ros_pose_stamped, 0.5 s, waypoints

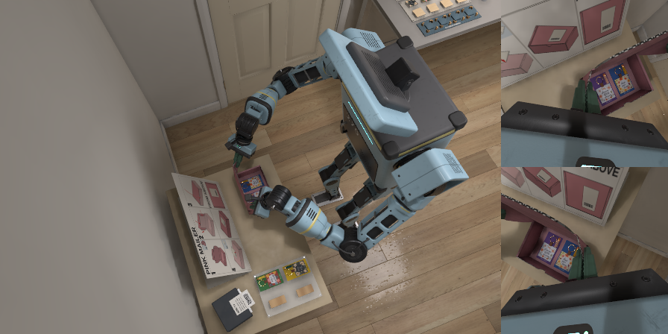R 524 -164 131, 41 32 -85, 61 -79 0, 1. L 525 34 132, 40 -29 -87, -60 -80 -1, 1. Base. Camera 615 459 1576, -9 -38 -92, -93 35 -5
right_pose: {position: {x: 0.5244, y: -0.1644, z: 0.1314}, orientation: {x: -0.912, y: -0.310, z: -0.255, w: 0.087}}
right_gripper: {position: 0.0015}
left_pose: {position: {x: 0.5253, y: 0.0337, z: 0.1322}, orientation: {x: 0.917, y: -0.308, z: 0.243, w: 0.075}}
left_gripper: {position: 0.0015}
base: {forward: 0.0000, left: 0.0000, turn_left: 0.000}

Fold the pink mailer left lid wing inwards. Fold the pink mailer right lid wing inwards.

right_pose: {position: {x: 0.5100, y: -0.1557, z: 0.1248}, orientation: {x: -0.937, y: -0.141, z: -0.316, w: 0.035}}
right_gripper: {position: 0.0026}
left_pose: {position: {x: 0.5118, y: 0.0247, z: 0.1303}, orientation: {x: 0.940, y: -0.140, z: 0.310, w: 0.024}}
left_gripper: {position: 0.0026}
base: {forward: -0.0001, left: 0.0001, turn_left: 0.000}
